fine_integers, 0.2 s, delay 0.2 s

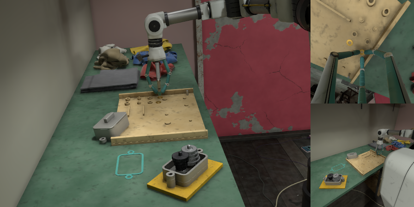R 576 -461 37, -1 0 -100, 9 -100 0, 16, tips 0 -14 200, 12 7 199, -13 7 199. Base. Camera 443 1108 608, 9 -93 -37, -99 -7 -8
57623,-46094,3698,-31339,-1424,77,1560,0,-1450,19970,1200,673,19938,-1255,695,19928,0,0,0

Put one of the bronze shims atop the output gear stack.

57650,-46032,2746,-31372,-1342,14,1610,0,-1471,19977,1228,690,19948,-1288,707,19938,16,-3,-1
